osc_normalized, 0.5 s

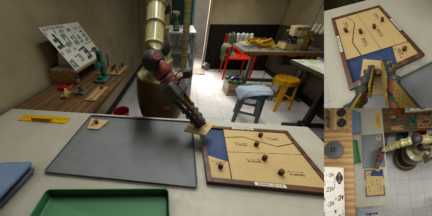R 662 2 111, 48 52 -71, 74 -68 0, 13. Camera 1080 -238 470, -81 19 -55, 23 97 -1

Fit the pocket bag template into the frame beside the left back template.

[-0.001, 0.367, -0.036, 0.000, 0.000, 0.530, 1.00]
